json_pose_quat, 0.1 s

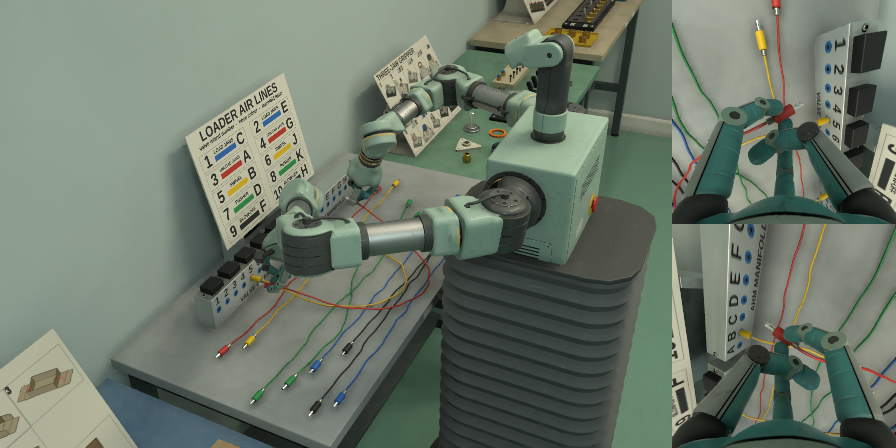R 546 -125 115, 38 -12 -92, -88 26 -40, 18, tips 0 28 100, 11 2 143, -11 3 144. L 547 281 111, 33 15 -93, 86 35 36, 19, tips 0 -28 102, 14 -2 145, -10 -4 143. Base. Camera -312 1406 1160, 43 -72 -54, -87 -49 -5
{"right": {"position": [0.546, -0.125, 0.115], "rotation": [0.119, -0.586, 0.784, -0.168], "gripper": 0.018, "thumb": [0.000, 0.028, 0.100], "index": [0.011, 0.002, 0.143], "middle": [-0.011, 0.003, 0.144]}, "left": {"position": [0.547, 0.281, 0.111], "rotation": [0.097, 0.546, 0.817, 0.158], "gripper": 0.019, "thumb": [0.000, -0.028, 0.102], "index": [0.014, -0.002, 0.145], "middle": [-0.010, -0.004, 0.143]}, "base": [0.000, 0.000, 0.000]}

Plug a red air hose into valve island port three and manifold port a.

{"right": {"position": [0.582, -0.050, 0.084], "rotation": [0.138, -0.659, 0.723, -0.153], "gripper": 0.003, "index": [-0.003, 0.000, 0.136], "middle": [0.003, 0.001, 0.136]}, "left": {"position": [0.584, 0.280, 0.078], "rotation": [0.110, 0.617, 0.765, 0.149], "gripper": 0.004, "thumb": [0.000, -0.028, 0.101], "index": [0.002, -0.001, 0.140], "middle": [0.003, -0.003, 0.136]}}
